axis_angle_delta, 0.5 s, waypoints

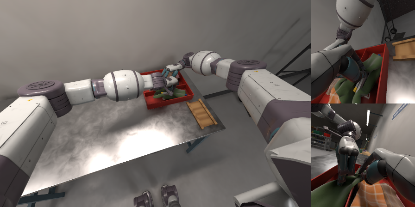R 737 -240 88, -35 53 -77, 5 83 55, 0, tips 22 53 151, 33 68 154, 5 68 154. L 666 -268 62, 11 -16 -98, -59 78 -20, 0, tips 20 -48 151, 25 -67 153, 8 -56 79. Base. Head -14 54. Camera 164 -18 672, 56 -14 -81, -25 -97 0

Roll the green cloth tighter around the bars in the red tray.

right position: -0.6 0.1 0.2; rotation: 0.61 0.63 -0.48 0.4; thumb: 0.4 2.5 -1.1; index: -0.3 -1.8 -0.8; middle: 0.1 -0.9 -0.5
left position: 0.0 0.2 1.0; rotation: 0.99 0.11 0.08 0.4; thumb: 0.5 -2.7 -1.2; index: 0.5 2.6 -1.2; middle: 0.0 0.0 0.0
base: 0.0 0.0 0.0
head: 0.1 0.0
